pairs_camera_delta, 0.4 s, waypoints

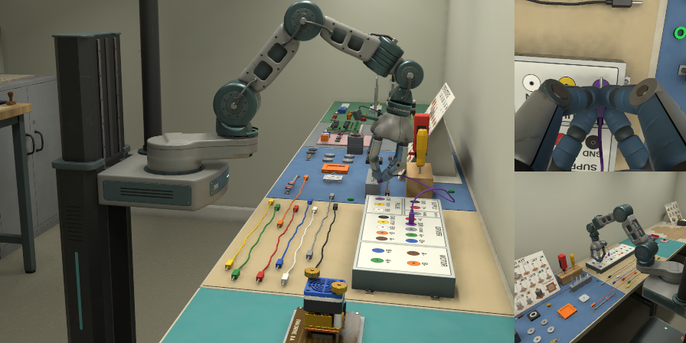R 318 5 1683, -21 94 26, 79 1 62, 6, tips 0 -8 157, 9 0 157, 0 18 156, -17 0 156. Base. Camera 525, 1 -97 -24

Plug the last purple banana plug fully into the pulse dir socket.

position x=-4 y=+6 z=+2 rotation rx=-2.7 ry=+5.3 rz=-16.0 grip=-6 thumb thumb_x=+0 thumb_y=+19 thumb_z=-12 index index_x=-28 index_y=+0 index_z=-20 middle middle_x=+0 middle_y=-25 middle_z=-15 ring ring_x=+24 ring_y=+0 ring_z=-15 | base forward=+0 left=+0 turn_left=+0.0
